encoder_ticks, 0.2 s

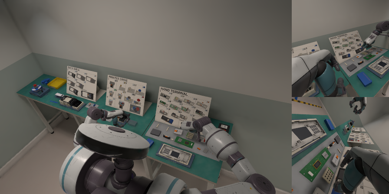R joints 78 41 -66 101 68 -49 -47, 759 -46 82, 47 0 -88, 0 100 0, 37, tips 22 19 153, 21 97 155, 8 54 93. L joints 22 36 25 125 71 -86 4, 551 371 189, 4 -40 -92, -96 25 -15, 14, tips 24 -34 133, 26 -82 135, 9 -54 93. Torso joints 475. Base. Camera -170 -356 1259, 63 44 -64, 47 -87 -13
2940,2509,1300,3195,2824,1486,1510,37,22,19,153,21,97,155,8,54,93,2296,2460,2334,3467,2854,1075,2095,14,24,-34,133,26,-82,135,9,-54,93,475,0,0,2048

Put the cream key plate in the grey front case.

2936,2508,1299,3192,2822,1490,1508,37,22,19,153,21,97,155,8,54,93,2296,2461,2333,3468,2853,1074,2096,14,25,-35,133,26,-83,135,9,-54,92,475,0,0,2048
